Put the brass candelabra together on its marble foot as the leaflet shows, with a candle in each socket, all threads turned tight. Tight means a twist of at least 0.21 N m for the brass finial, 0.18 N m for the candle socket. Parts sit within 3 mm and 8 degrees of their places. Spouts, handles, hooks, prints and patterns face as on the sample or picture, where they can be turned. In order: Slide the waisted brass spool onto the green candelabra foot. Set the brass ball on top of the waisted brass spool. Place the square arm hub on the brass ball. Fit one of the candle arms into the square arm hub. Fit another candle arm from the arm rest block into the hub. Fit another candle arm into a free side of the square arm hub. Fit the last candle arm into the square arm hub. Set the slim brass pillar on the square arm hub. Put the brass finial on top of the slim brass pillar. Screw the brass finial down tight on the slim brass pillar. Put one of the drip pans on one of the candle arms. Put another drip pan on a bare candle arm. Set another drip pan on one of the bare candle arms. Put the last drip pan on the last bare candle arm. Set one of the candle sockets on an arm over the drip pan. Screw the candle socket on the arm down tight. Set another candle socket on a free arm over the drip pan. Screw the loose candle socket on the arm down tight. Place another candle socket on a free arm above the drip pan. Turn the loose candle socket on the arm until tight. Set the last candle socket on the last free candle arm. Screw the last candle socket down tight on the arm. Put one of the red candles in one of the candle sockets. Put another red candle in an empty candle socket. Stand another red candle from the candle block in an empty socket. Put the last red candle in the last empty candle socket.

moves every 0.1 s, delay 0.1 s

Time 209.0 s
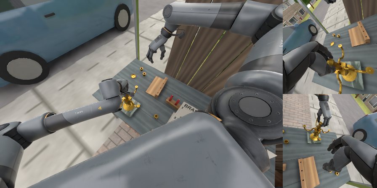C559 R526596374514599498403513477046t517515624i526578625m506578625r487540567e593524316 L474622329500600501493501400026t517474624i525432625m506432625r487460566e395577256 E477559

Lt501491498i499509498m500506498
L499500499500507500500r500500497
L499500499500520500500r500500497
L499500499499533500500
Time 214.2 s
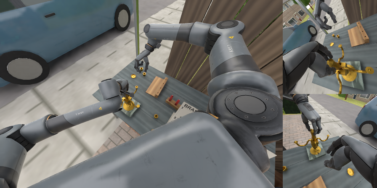C559 R501618369510588453401505489023t517527623i525566625m506566624r487540567e569542332 L474622329500600501491501400033t517478623i526428625m506428625r487460567e396580255 E477559

R480542483486506502500i500501500m500501500e477542499
R487541480487506502500e484543495
R496533482490505501500
R503523485493503501500
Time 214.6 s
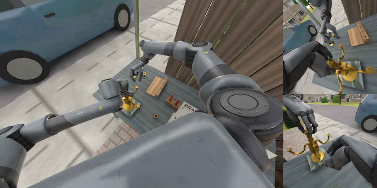C559 R492635361503575434400501497023t517527624i525566624m506566624r487540566e558559331 L474622329500600501491501400033t517478623i526428625m506428625r487460567e396580255 E477559

R504512492
R501504497
R500500500
hold
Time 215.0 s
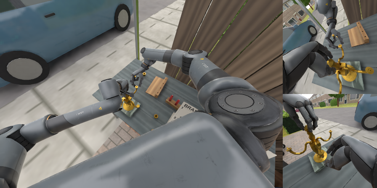C559 R492642357500571429400500500023t517527624i525566624m506567624r487540566e557565330 L474622329500600501491501400033t517478623i526428625m506428625r487460567e396580255 E477559

R500500499
R499500494499500501500
R499500487
R499500483
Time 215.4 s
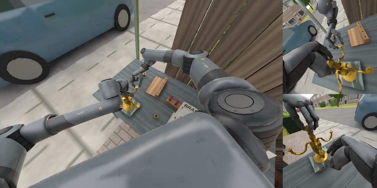C559 R492642355500570429400499500023t517527624i525566624m506567624r487540566e559565330 L474622329500600501491501400033t517478623i526428625m506428625r487460567e396580255 E477559

R500500483
R500500488
hold
hold
